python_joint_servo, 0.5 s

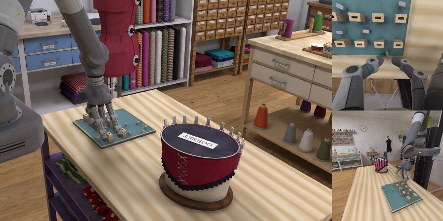R joints -37 42 -14 115 13 30 98, 491 199 850, -1 -1 -100, -13 -99 1, 19, tips 0 -22 176, 30 124 157, 0 20 178, -30 125 157. Torso joints 819. Base. Camera -201 -898 1520, 63 65 -42, 73 -68 4
arm.servo_j([-0.645, 0.731, -0.242, 2.014, 0.228, 0.520, 1.705])
arm.gripper.move(0.019)
arm.move_thumb(0.000, -0.022, 0.176)
arm.move_index(0.030, 0.124, 0.157)
arm.move_middle(0.000, 0.020, 0.178)
arm.move_ring(-0.030, 0.125, 0.157)
torso.move(0.819)
base.move(0.000, 0.000, 0.000)

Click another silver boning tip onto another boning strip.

arm.servo_j([-0.633, 0.747, -0.227, 2.014, 0.236, 0.496, 1.691])
arm.gripper.move(0.018)
arm.move_index(0.030, 0.123, 0.157)
arm.move_middle(0.000, 0.019, 0.178)
